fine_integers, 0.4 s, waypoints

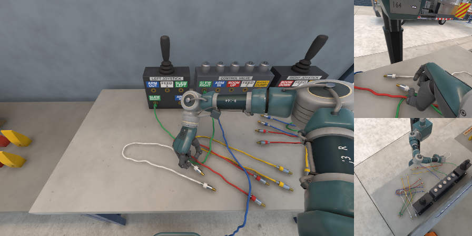R 358 -63 39, -33 -34 -88, -70 71 -1, 12, tips 17 28 106, 17 66 108, 7 44 74, -10 40 66, -21 39 60. Base. Head 0 47. Camera 134 -3 522, 68 0 -73, 0 -100 0
35834,-6265,3864,10152,-24738,2757,1157,1717,2846,10598,1746,6644,10762,662,4362,7388,-960,4017,6577,-2102,3882,5971,0,0,0,-8,8211

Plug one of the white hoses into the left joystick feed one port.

34980,-7119,2675,8825,-25180,2405,1134,1677,2821,10598,1712,6669,10769,662,4363,7398,-964,4016,6549,-2079,3875,5975,6,6,2,-3,8211
